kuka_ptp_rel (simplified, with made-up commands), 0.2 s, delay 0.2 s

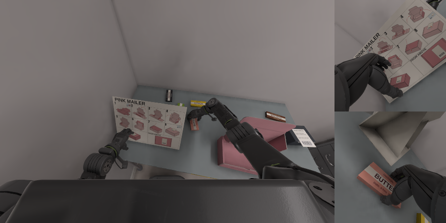R joints 40 19 -37 34 79 -69 -104, 529 -198 14, 3 0 -100, -2 100 0, 50, tips 13 11 104, 18 73 105, 3 73 105, -11 73 102, -23 71 92. L joints -40 13 2 139 15 -45 -4, 326 199 163, 27 -6 -96, -94 20 -28, 70, tips 12 2 104, 17 -80 106, 3 -81 106, -11 -81 102, -23 -79 90. Torso joints 928. Base. Head 0 56. Camera 123 -1 736, 56 0 -83, 0 -100 0

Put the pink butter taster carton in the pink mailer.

R: PTP_REL {A1 -0.81, A2 1.15, A3 -0.10, A4 3.53, A5 -0.25, A6 -0.60, A7 2.28}
R: GRIP(34.6)
L: PTP_REL {A1 -0.08, A2 0.01, A3 0.02, A4 0.03, A5 0.02, A6 0.06, A7 -0.01}
L: GRIP(69.7)
